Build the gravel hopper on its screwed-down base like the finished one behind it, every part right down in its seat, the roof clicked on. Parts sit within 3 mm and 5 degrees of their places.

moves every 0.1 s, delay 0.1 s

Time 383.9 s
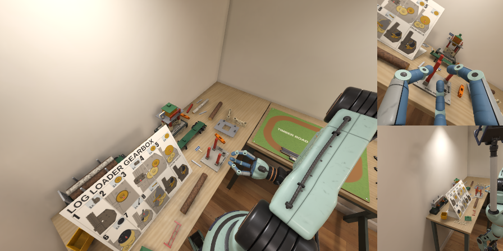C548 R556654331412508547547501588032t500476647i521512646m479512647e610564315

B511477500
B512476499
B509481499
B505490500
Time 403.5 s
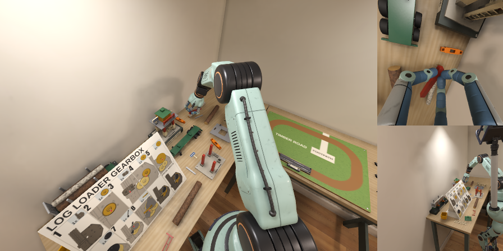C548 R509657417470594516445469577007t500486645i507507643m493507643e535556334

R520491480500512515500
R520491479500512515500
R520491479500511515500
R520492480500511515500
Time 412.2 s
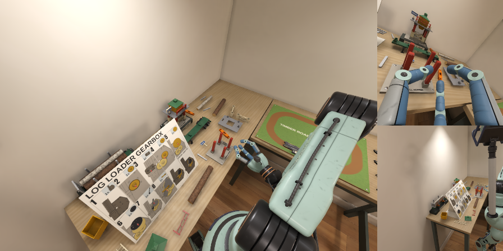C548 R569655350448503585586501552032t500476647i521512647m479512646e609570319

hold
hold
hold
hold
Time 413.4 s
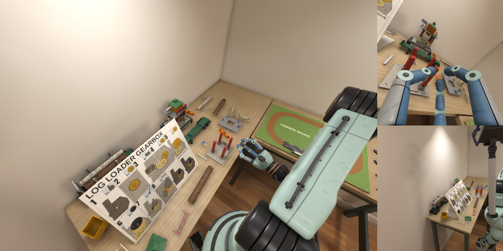C548 R570650350435501576575486564021t500481645i515509645m484509645e609563315

R504496506508486490500
R505497507509487490500
R505497507509487491500
R504497508509486491500
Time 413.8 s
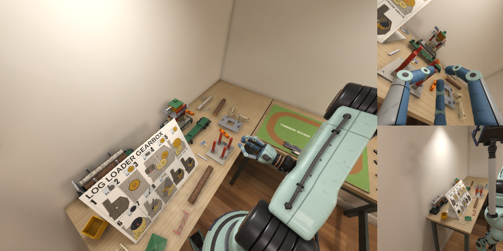C548 R571648352422502563560470574026t500479646i518510646m482511646e607561315

R504497508509486490500
R504497509509487490500
R505497509509487490500
R505498509509487490500
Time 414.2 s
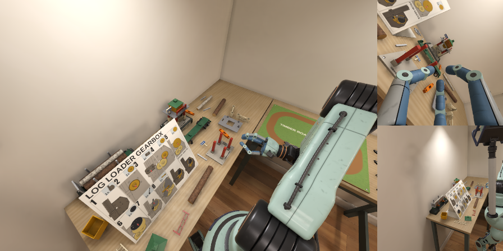C548 R573647354412507546538452579028t500478646i519510647m481511647e604560317

R504498510509487491500
R504498511509487491500
R505499511509487490500
R505499511509487490500
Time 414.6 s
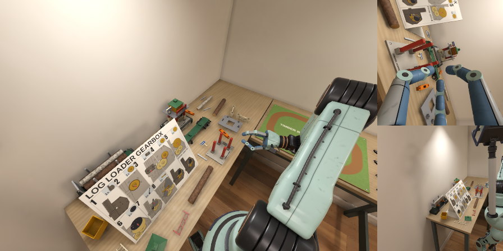C548 R575646359405516527511436576028t500478646i519510647m481511647e601559319

R504498512510487491500
R504499512510487491500
R504500513509487490500
R505499513509487490500
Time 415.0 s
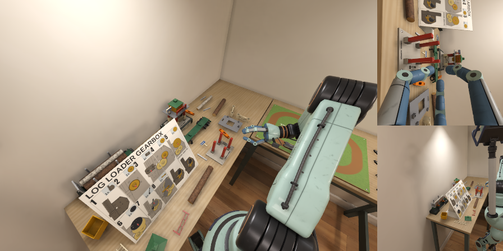C548 R577646363404527511487426566028t500478646i519510647m481511647e598560322

R505499513510488491500
R505500514510488491500
R504500515509487491500
R504500515509487491500
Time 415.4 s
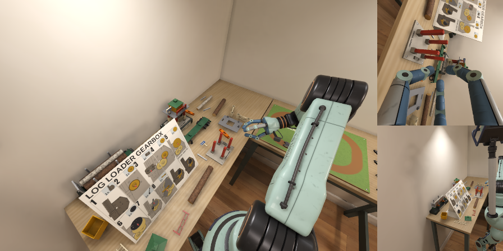C548 R579646368408538499467421552028t500478646i519510647m481511647e595560324

R504500515510487490500
R505500515510487490500
R505500516510487490500
R505501516509487491500
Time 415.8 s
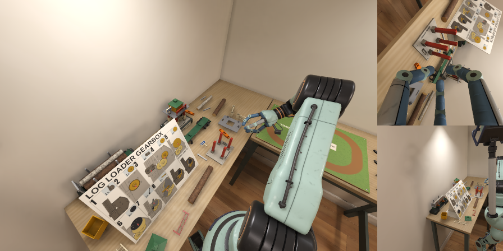C548 R581647375417554487445422529028t500478646i519510647m481511647e591562328

R505501517509487491500
R505502517510487490500
R504502517510487490500
R504502518510487490500
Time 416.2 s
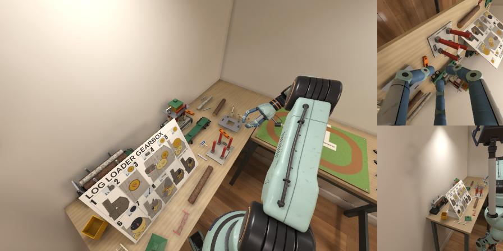C548 R584648382428567480431428506028t500478646i519510647m481511647e587564330

R505502518509487490500
R506502518509487490500
R506503519510487490500
R505503520510487490500
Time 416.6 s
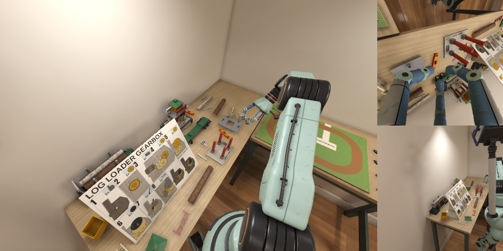C548 R586649389442578477423438485028t500478646i519510647m481511647e584566333

R505503520509487490500
R505504520509487490500
R506504521509488490500
R506504522509488490500
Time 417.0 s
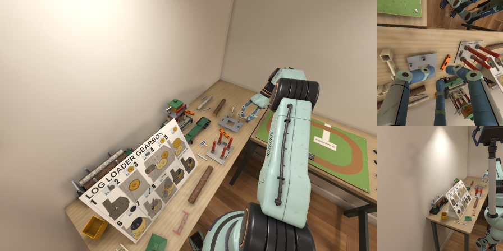C548 R590651398460589479421455459028t500478646i519510647m481511647e580568336

R506504522510487489500
R506506522510487489500
R506507523509487489500
R507510524509488489500
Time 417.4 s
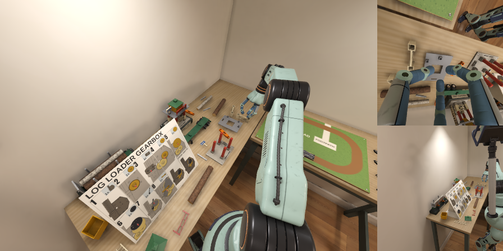C548 R593653408478597487425475439028t500478646i519510647m481511647e576571338

R507512526509488489500
R507516525508489489500
R506521523507491491500
R504522515505495495500
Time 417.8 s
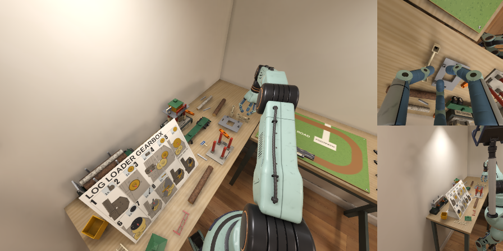C548 R596658419495600496435494424028t500478646i519510647m481511647e573576341

R502520505502498498500
R500513500
hold
hold
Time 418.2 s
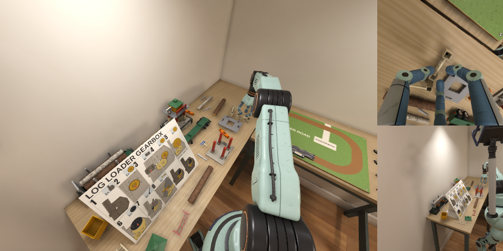C548 R597666423500600500439500421028t500478646i519510647m481511647e572582343

hold
hold
R501508499
R501516498
